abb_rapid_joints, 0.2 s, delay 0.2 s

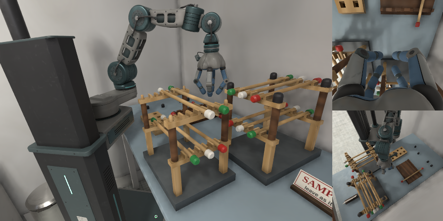R joints 18 79 27 80 1 73 -1, 159 -483 224, -1 1 -100, -12 -99 -1, 40, tips 0 -30 157, 30 0 157, 0 29 157, -29 0 157. Torso joints 589. Base. Camera -566 -477 431, 89 25 -37, 23 -97 -10
MoveAbsJ [18.0,79.3,27.4,80.0,1.3,72.9,-1.5], vmax, fine, tool0;
g_MoveTo 39.8;
Set_thumb [0.0,-29.6,157.2];
Set_index [29.9,0.0,157.0];
Set_middle [0.0,29.2,157.0];
Set_ring [-29.4,0.0,157.5];
Set_torso [588.9];
Set_base [0.0,0.0,0.0];

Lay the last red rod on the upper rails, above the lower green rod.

MoveAbsJ [10.6,76.1,35.2,78.5,0.4,66.4,9.8], vmax, fine, tool0;
g_MoveTo 40.1;
Set_thumb [0.0,-30.0,157.5];
Set_index [30.0,0.0,156.9];
Set_middle [0.0,29.1,157.1];
Set_ring [-29.3,0.0,157.5];
Set_base [0.3,0.0,0.0];
